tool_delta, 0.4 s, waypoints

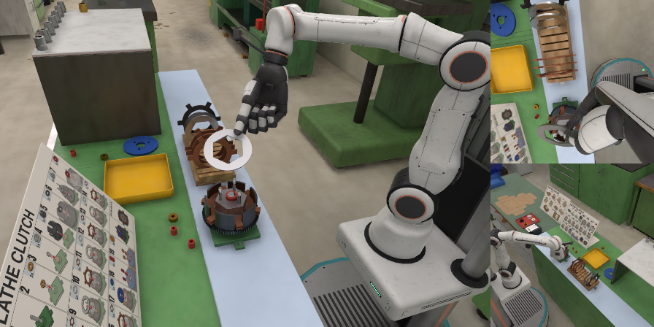R 2 444 750, -43 42 -80, 17 91 38, 0, tips 21 56 176, 23 74 178, 9 64 89, -15 60 80, -31 60 72. Base. Camera 1498, 2 59 81, 100 -4 0

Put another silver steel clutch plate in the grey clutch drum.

R453526560535524522501t505532486i507465483m500500500r500500500l501500500 B500500500
